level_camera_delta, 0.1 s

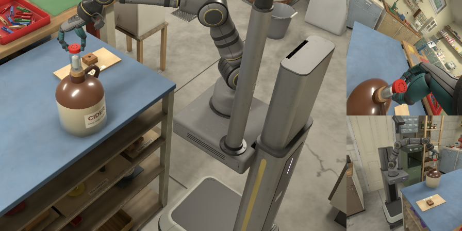R -272 777 1089, 0 100 0, -100 0 0, 32, tips 13 13 104, 18 58 105, 3 58 105. Base. Camera 1099, 3 70 72, 100 -5 0

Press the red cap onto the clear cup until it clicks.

R498504501500500500485t502524494i499486496m501492497 B500500500
